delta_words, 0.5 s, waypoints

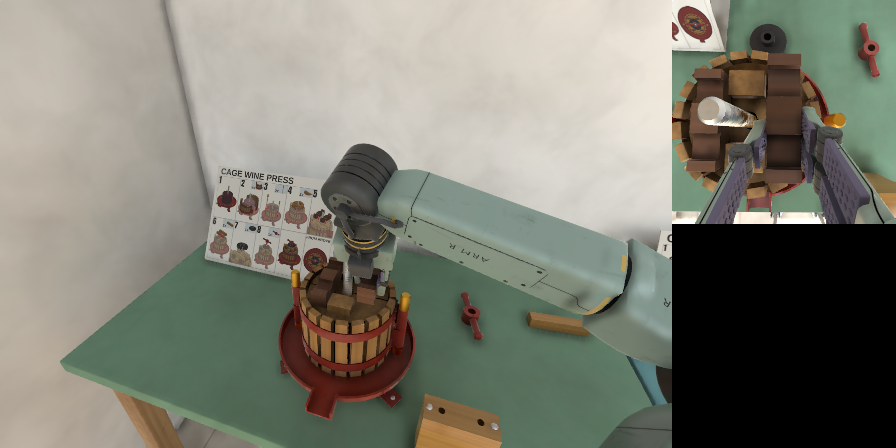R 61 363 431, 14 90 42, 95 -1 -30, 29. Base. Camera 615, 0 51 86, 100 0 0

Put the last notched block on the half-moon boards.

R left 6 down 7 away 1 tipaway 0 close 29 B500500500
